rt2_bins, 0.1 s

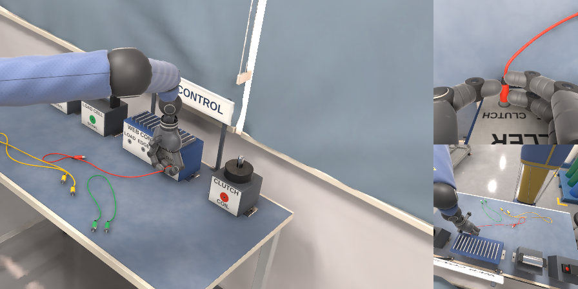R 899 -340 865, 2 0 -100, -5 100 0, 4, tips 0 -17 158, 15 7 160, -15 13 159. Camera -153 -1418 1925, 66 54 -52, 69 -71 13

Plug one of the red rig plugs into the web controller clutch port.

0 128 128 128 128 128 128 233 128 123 131 128 135 130 128 132 130
